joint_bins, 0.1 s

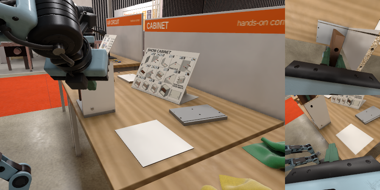R joints 76 111 -64 124 144 -46 -72, 362 -380 1011, 36 68 -64, 88 -48 0, 0. L joints 113 24 -80 104 90 -100 79, 457 67 994, 1 1 -100, -3 -100 -1, 16. Torso joints 425. Base. Camera 264 -823 1139, 45 83 -33, 88 -48 1

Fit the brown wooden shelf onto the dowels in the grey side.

128 128 128 128 128 128 128 0 127 129 128 128 128 129 127 0 128 128 128 128
